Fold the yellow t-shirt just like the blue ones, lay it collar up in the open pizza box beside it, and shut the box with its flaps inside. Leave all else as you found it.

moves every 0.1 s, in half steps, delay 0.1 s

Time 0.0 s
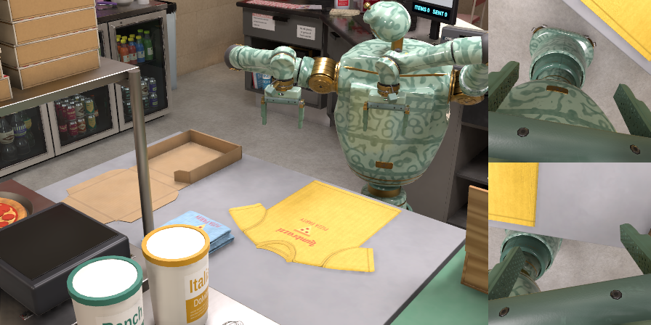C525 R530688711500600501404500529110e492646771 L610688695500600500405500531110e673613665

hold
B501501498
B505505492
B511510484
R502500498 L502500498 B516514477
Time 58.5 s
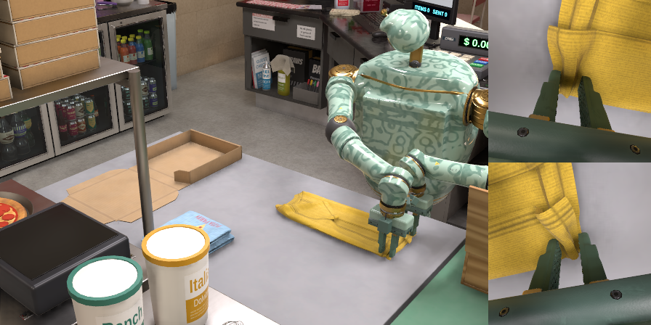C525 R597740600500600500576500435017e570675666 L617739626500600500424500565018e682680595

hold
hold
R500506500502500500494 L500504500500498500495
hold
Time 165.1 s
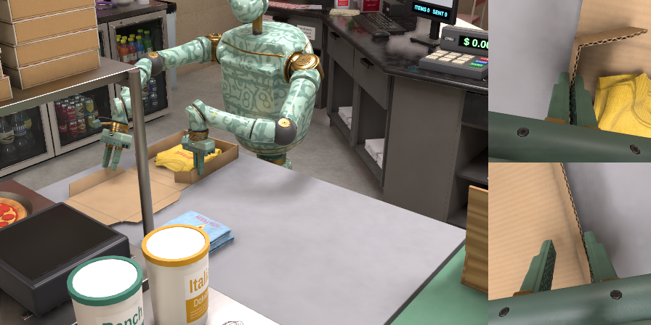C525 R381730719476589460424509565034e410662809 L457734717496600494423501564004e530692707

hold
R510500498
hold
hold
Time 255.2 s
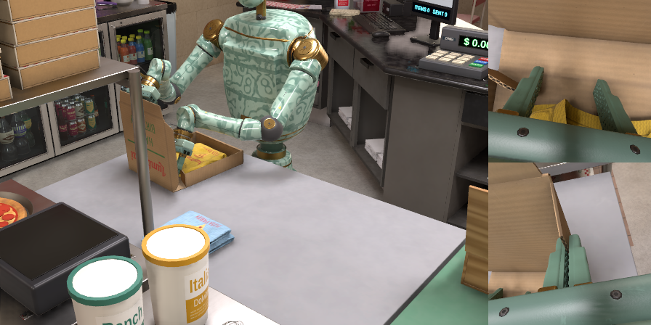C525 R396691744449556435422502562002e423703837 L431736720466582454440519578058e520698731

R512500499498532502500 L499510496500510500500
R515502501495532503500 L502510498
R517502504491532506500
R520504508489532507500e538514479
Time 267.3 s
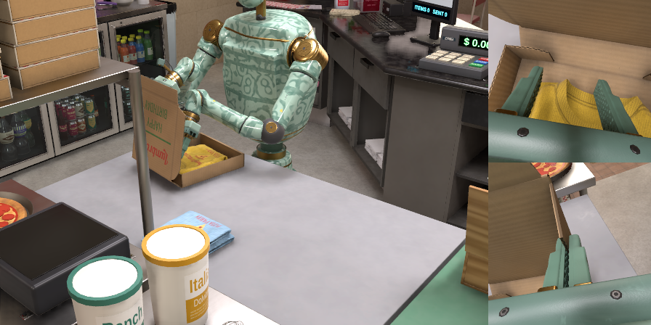C525 R408683754431540440435502576002e431710838 L436716728462573444435522573060e521703737

L512458516
L506478507
hold
R502498500
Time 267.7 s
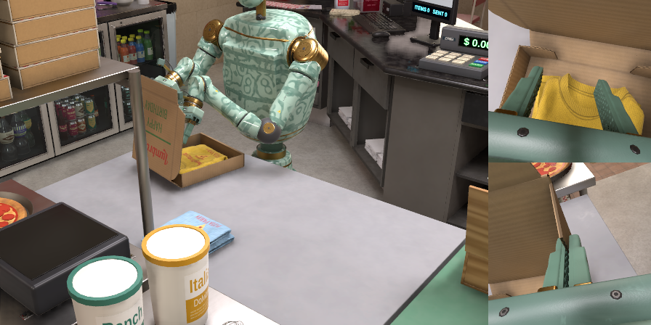C525 R408683754431540440435502576002e431709838 L439709731462573443435522572060e519704739

hold
L502498500500502500500
L507494494500506502500
L516488488501510504500
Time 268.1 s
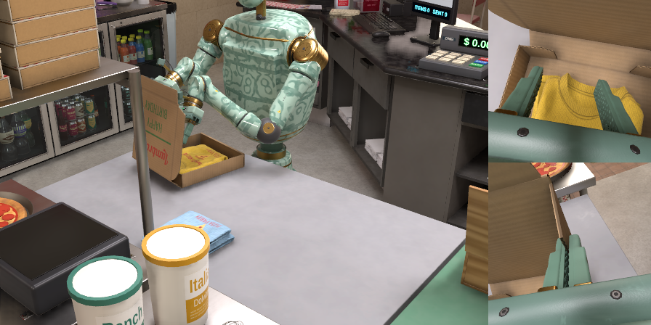C525 R408683753431540440435502576002e431709838 L439709730462573444435522573060e520704738

L526480478502518508500
L534470470502528510497
L537464463503532512500
L535464464503534512497
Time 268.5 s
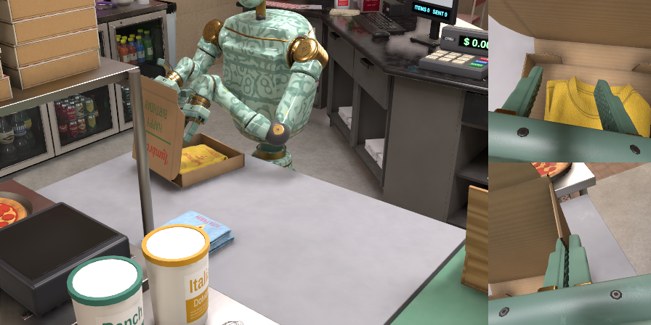C525 R408683753431540440435502576002e431709838 L444704725449571451447518583057e532701726

L533462464501534514500
L529460465501534514500
L525460466503534512500
L523460466503534512500
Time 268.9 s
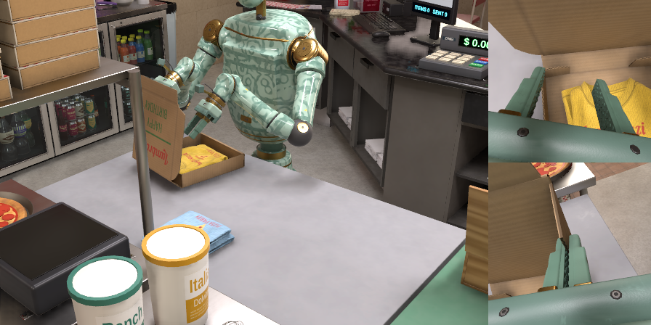C525 R408683753431540440435502576002e431709838 L451696718432566467468513594056e550695715

L521458465503534514500
L520456461501536514496
L518454459501536514500
L516456460501534514500
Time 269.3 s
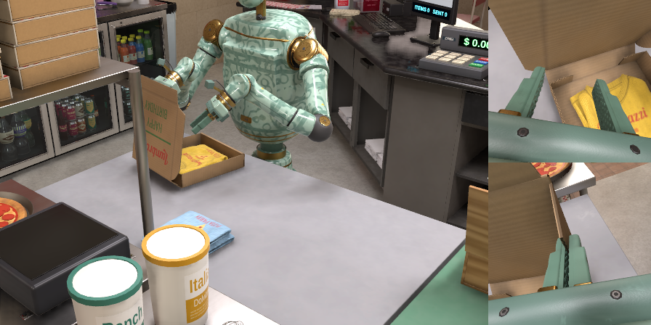C525 R408683753431540440435502576002e431709838 L456687710420559487492511599052e564688710

L514454460503534514500
L514454462503534514500
L513454466501536514500
L510456471501536514500
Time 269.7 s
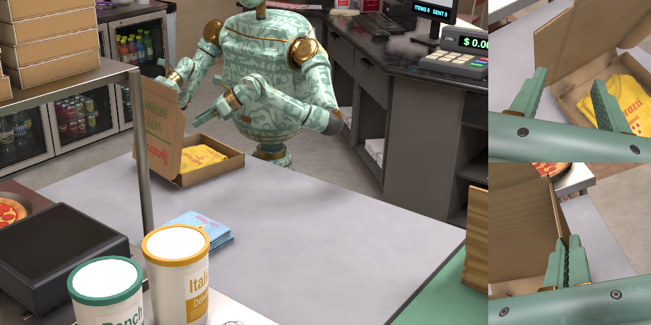C525 R408683753431540440435502576002e431709838 L459677701414551509516509598052e569683708

L505456478501534514500
L503458487501534514500
L503462495501536514500
L498462502501536514500
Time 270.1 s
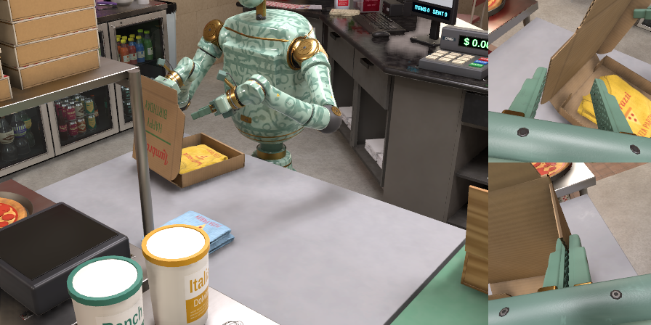C525 R408683753431540440435502576002e431709838 L460668697415542531539511591052e563680706

L495462505501534514500
L489464507501534512500
L483464508503534512500
L480466511503534514500
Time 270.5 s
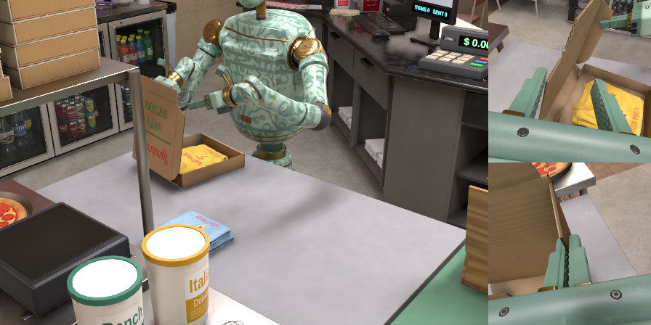C525 R409683753431540440435502576002e431709838 L458660697422534553560516578052e552676704

L476470513501530512500
L476476512500526510500
L480482511499518506500
L485490507501510504500
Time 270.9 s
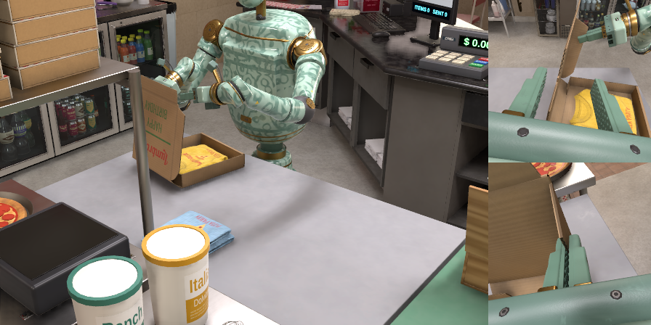C525 R408683753431540440435502576002e431709838 L454655699433527569574520564052e540669704

L495496503500504502500
hold
L500498502500500500500
hold
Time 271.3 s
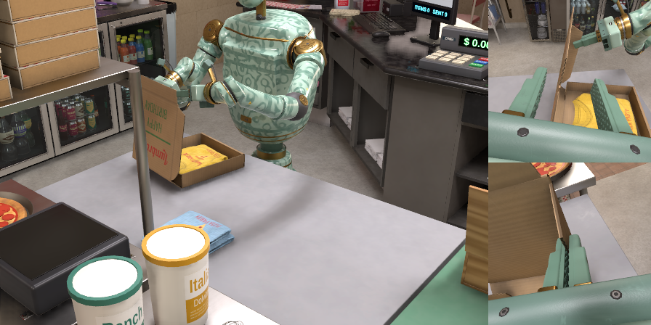C525 R408683753431540440435502576002e431709838 L452654700435526571576521561052e538669705

hold
hold
L490504512500500500496
L479508525500500500488
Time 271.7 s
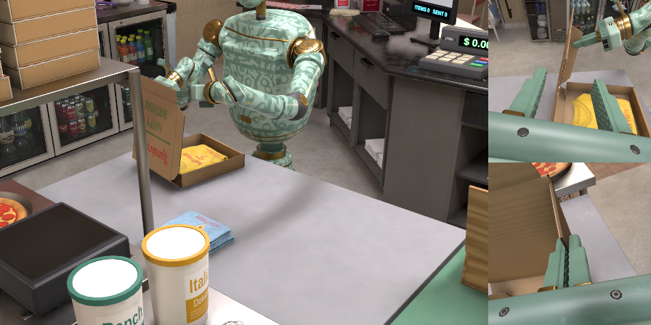C525 R408683753431540440435502576002e431709838 L452654700435526571576521561052e537669705

L471512535
L468512538500500500492
L468512538
L471510533500500500494
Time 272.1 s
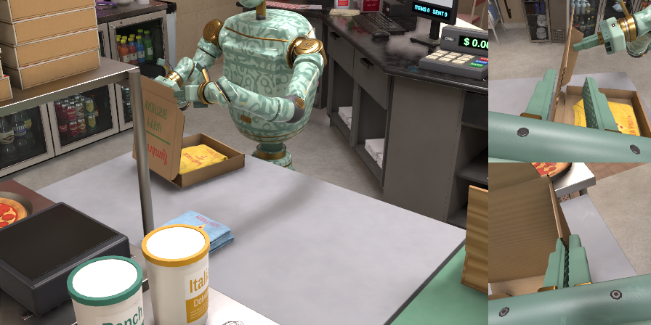C525 R408683753431540440435502576002e431709838 L445657707435526572576521561032e534673707

L477508528
L484506520
L492502510
L499500504
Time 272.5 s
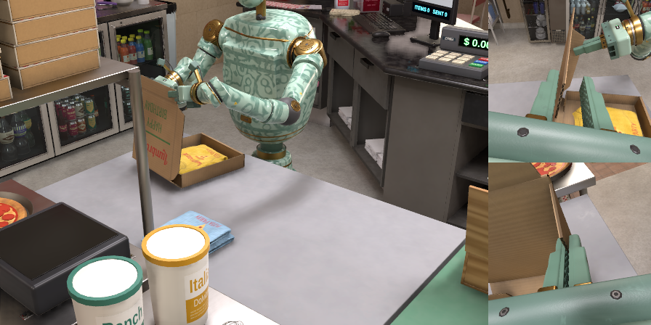C525 R408683753431540440435502576002e431709838 L441658712435526572576521561026e532674709

hold
hold
L499500496497500503493
L498500492495500505500
